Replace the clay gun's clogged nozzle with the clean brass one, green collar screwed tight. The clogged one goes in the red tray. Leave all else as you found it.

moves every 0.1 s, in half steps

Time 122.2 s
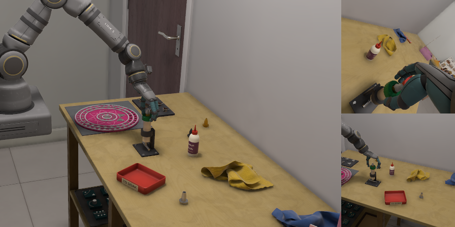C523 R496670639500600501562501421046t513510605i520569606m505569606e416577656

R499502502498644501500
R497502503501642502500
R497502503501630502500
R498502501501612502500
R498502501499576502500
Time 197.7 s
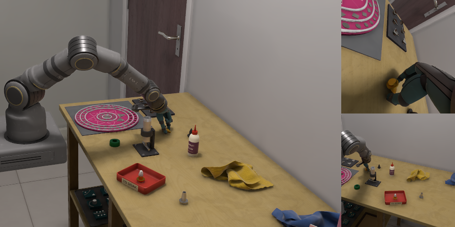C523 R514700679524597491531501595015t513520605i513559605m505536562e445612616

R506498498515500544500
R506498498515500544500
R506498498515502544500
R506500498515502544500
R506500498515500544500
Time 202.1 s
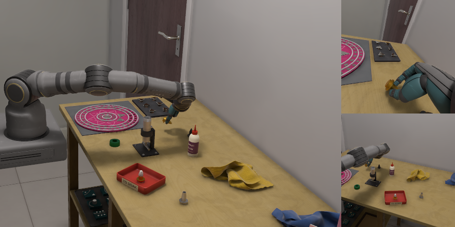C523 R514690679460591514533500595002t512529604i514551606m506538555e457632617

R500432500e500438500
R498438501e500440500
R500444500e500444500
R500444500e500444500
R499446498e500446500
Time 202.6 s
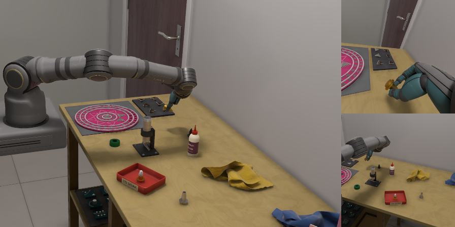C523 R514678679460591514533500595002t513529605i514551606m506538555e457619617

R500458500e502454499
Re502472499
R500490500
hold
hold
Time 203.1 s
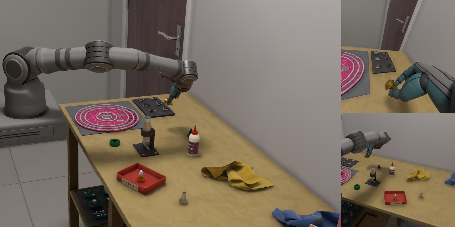C523 R514672679460591514533500595002t513529605i514551606m506538555e457614616

hold
B495502500
B483505500
B472508500
B468510500
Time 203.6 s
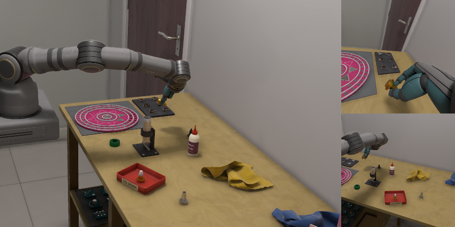C523 R506672678460591514533500595002t513529605i514551606m506538555e451614615

B476508500
hold
hold
hold
Rt503509498
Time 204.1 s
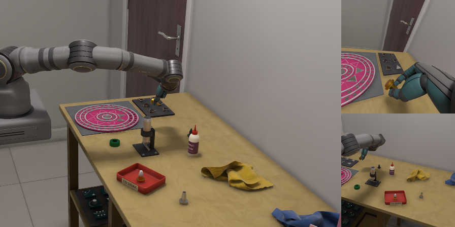C523 R502672677460591514533500595002t513529605i514551606m506538555e444614615

hold
hold
hold
R498492492497498490500
R496484485494494481500
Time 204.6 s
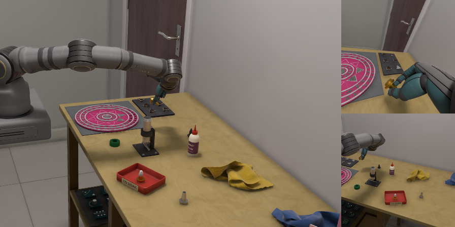C523 R502671677462592513532500595002t515529605i514551606m506538555e444613614

R493474475491490467500t500509497i500491498
R490470472489488462500
R489466468487488456500
R488466466489486455500
R488468466489486453500
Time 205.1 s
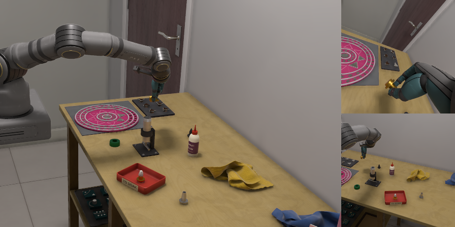C523 R501666670489599504524499597002t514529605i513551606m506538555e437600607

R488472466491486455500
R488476466491486455500
R488478466493486454500
R488480466493486454500
R488482466493488454500
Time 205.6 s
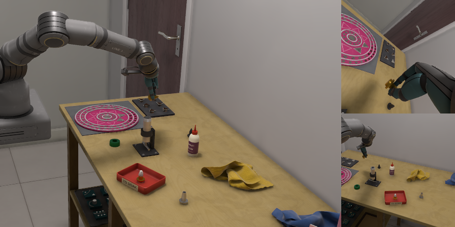C523 R499661663522598498514499599002t514529605i513551606m506538555e427590599

R487486464495488454500t499509497i502490497
R487488464497488453500
R489490464497486453500
R490494465497486453500
R490496465499486452500
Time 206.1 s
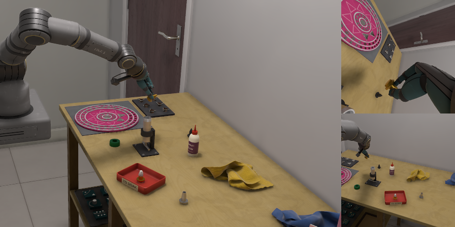C523 R498658656553585499504499600002t513529605i514551606m506538555e416587590

R490498465499488454500
R489500464501488454500
R491502463501488454500
R491504463503486453500
R491504463503486451500
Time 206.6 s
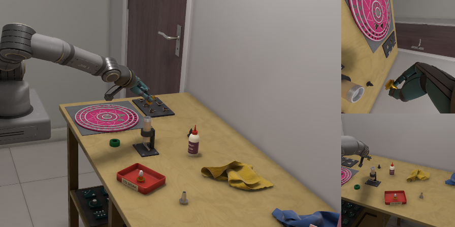C523 R497658649578563505495498600002t513529605i514551606m506538555e407595577

R492506465505488453500
R492506465505488453500
R494510466507488452500
R494512466507488452500
R494518466507488454500
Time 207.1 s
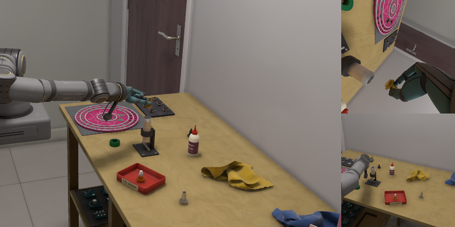C523 R495659642593533515485498599002t513529605i514551606m506538555e396623563

R495522470508488456500
R498528478507490460500
R499530490507492467500e456648550
R501524498e475582534
Re490536517
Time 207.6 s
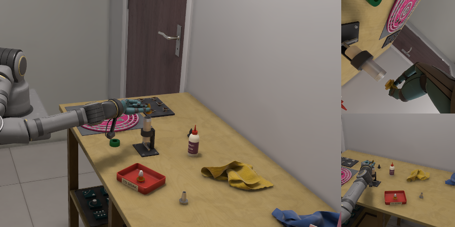C523 R495663638597510521479498598002t513529605i514551606m506538555e385660569

Re497510505
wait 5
R502500501
hold
hold
hold
R499508502497500497500e496502501
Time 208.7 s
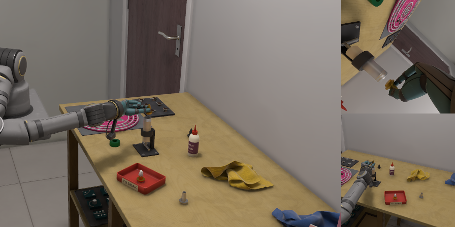C523 R495664638597509522478498598002t513529605i514551606m506538555e385661570

R497518503494500493500e494502502
R496522501494500493500e494504502
R498522501e496502501
R500518500t501508498e498502501
R501516502
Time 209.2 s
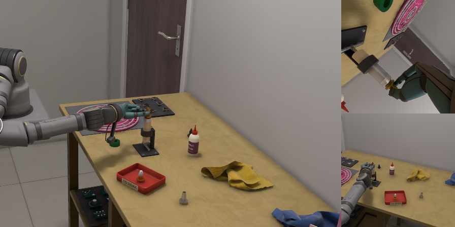C523 R494667638597507522478501598002t513529605i514551606m506538555e384662570

R501514502e500500500
R501512502
R500510500
hold
hold
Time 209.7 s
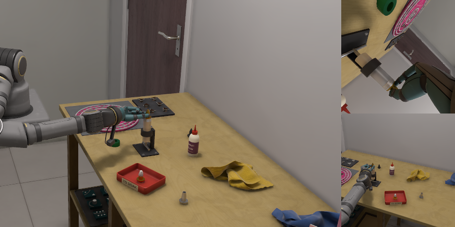C523 R494669638597506521478501598002t512529605i513551606m506538555e383662571

Rt504509498
R502502501
hold
Rt501504499i500495499
Rt499500500i500499500
Rt499499500i500501500
Rt500498500i500502500
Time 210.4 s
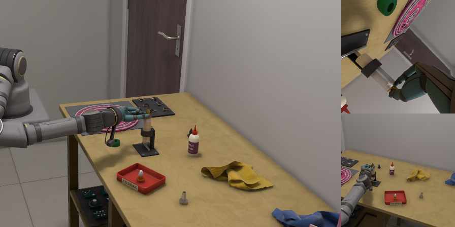C523 R494670638597507521478501598005t511527605i513552606m506538555e383662571

Rt500498500
Rt501497500i500503500
Rt501493499i500507499m500499502
Rt501489499i500511499m500499504
Rt501489499i500511499m500500504
Rm500500505
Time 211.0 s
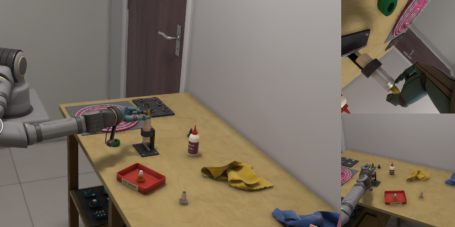C523 R494670639597507521478501598020t512517605i513563605m506537558e384662571

R502500499499500498500
Ri500501500m500500503
hold
R501498502
hold
